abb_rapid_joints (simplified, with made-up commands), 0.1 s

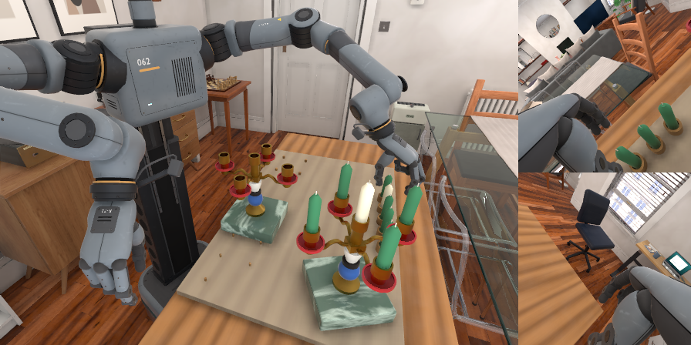R joints 63 94 -69 113 -121 75 -89, 519 -364 182, 0 1 -100, 66 -75 -1, 28, tips 16 16 123, 26 76 125, 6 43 75, -13 40 67. L joints 92 55 -110 64 -94 38 -129, 726 242 149, 1 0 -100, -98 -20 -1, 53, tips 17 -12 124, 27 -82 125, 6 -82 125, -13 -40 67. Torso joints 742. Base. Camera 869 -441 567, -57 63 -53, 75 67 -1
T_ROB_R: MoveAbsJ [63.0,93.7,-69.4,112.7,-121.1,75.0,-88.8], v10, fine, tool0;
T_ROB_R: g_MoveTo 27.8;
T_ROB_R: Set_thumb [16.4,15.6,123.1];
T_ROB_R: Set_index [26.2,76.3,124.5];
T_ROB_R: Set_middle [5.6,43.5,74.5];
T_ROB_R: Set_ring [-13.1,40.3,66.7];
T_ROB_L: MoveAbsJ [91.9,54.9,-109.9,64.4,-94.1,37.8,-129.2], v10, fine, tool0;
T_ROB_L: g_MoveTo 53.3;
T_ROB_L: Set_thumb [16.7,-12.0,123.7];
T_ROB_L: Set_index [26.7,-81.8,125.1];
T_ROB_L: Set_middle [5.6,-81.7,124.6];
T_ROB_L: Set_ring [-13.1,-40.3,66.8];
Set_torso [742.0];
Set_base [0.0,0.0,0.0];

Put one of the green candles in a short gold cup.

T_ROB_R: MoveAbsJ [63.0,93.6,-69.4,112.6,-121.1,75.0,-88.9], v10, fine, tool0;
T_ROB_R: g_MoveTo 27.3;
T_ROB_R: Set_thumb [17.2,15.1,123.1];
T_ROB_R: Set_index [26.5,76.3,124.5];
T_ROB_R: Set_middle [5.6,43.5,74.2];
T_ROB_R: Set_ring [-13.2,40.6,66.5];
T_ROB_L: MoveAbsJ [89.8,52.9,-110.2,62.6,-95.3,36.1,-127.8], v150, fine, tool0;
T_ROB_L: g_MoveTo 38.4;
T_ROB_L: Set_thumb [16.7,-22.0,123.7];
T_ROB_L: Set_index [25.7,-71.8,125.1];
T_ROB_L: Set_middle [5.6,-71.7,124.6];
T_ROB_L: Set_ring [-13.2,-40.6,66.8];
